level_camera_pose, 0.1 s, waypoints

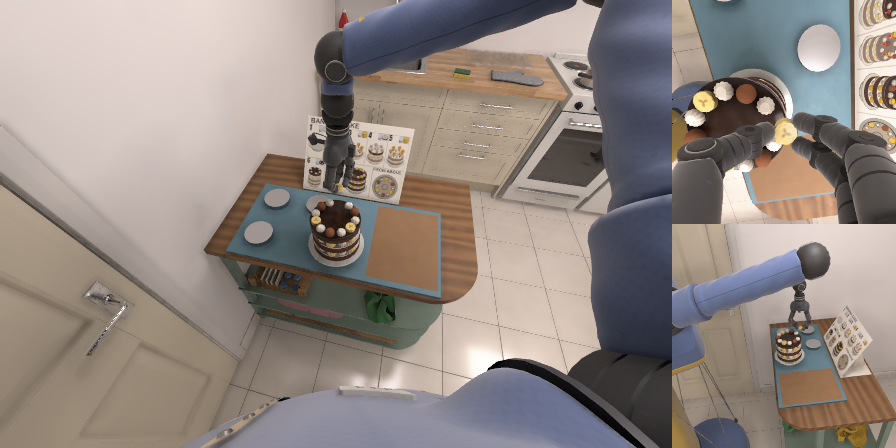R 5 558 603, 1 100 1, 45 -1 89, 18, tips 0 -21 176, 15 19 177, -15 20 178. Base. Head -8 51. Camera 1636, 0 78 62, 100 0 0
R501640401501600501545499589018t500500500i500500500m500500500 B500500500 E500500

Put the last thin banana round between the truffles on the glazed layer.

R503643397501600500536500593004t500509497i500494498m500492498 B500499500 E502500
